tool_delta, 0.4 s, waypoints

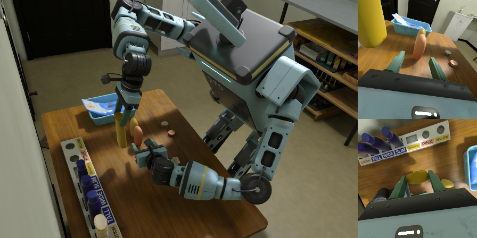R -156 673 833, -29 95 -14, -44 0 90, 56. L -82 835 873, -41 24 88, 91 0 42, 64. Base. Camera 1598, 5 62 78, 100 -7 0

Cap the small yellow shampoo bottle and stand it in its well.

R632494556502501497490 L500500500 B500500500
